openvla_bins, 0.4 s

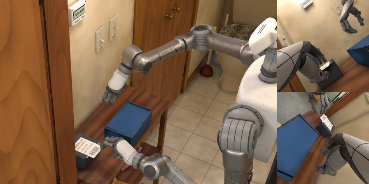R -111 30 2018, -23 58 78, -51 61 -61, 40, tips 14 23 134, 25 79 135, 6 79 136, -12 79 132. L -120 242 1829, -68 21 70, 48 85 21, 30, tips 15 -28 133, 25 -73 135, 7 -76 135, -11 -77 131. Base. Camera 1426, 5 -78 -62

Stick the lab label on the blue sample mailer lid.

128 127 129 128 128 128 98 128 128 128 128 128 128 128 128 128 128 128 128 122 139 123 144 106 132 84 128 128 128 128 127 128 128 127 128 128 128 128 128 128 128
